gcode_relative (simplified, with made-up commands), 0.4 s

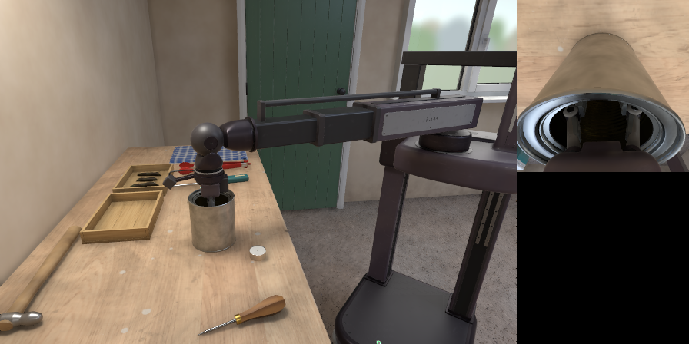R 722 -370 943, 1 1 -100, -66 -75 -1, 34. Camera 1173 129 1323, -73 -58 -37, -62 79 0

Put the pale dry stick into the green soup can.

G91 G1 X-0.2 Y-0.1 Z8.5
